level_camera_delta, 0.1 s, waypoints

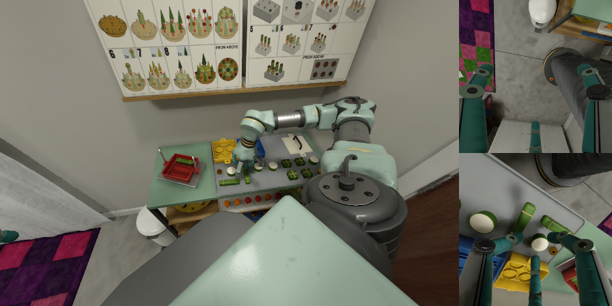R 50 546 407, -13 99 0, -98 -13 -16, 46, tips 0 -31 146, 27 15 147, -27 15 147. L -441 296 6, 0 100 0, 64 0 77, 142, tips 0 82 147, 71 -41 147, -71 -41 147. Base. Head -39 48. Camera 633, 0 74 67, 100 0 0

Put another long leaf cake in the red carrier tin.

R526515493498500501499t500501500i500501500m500500500 L500500500 B500500500 E502500
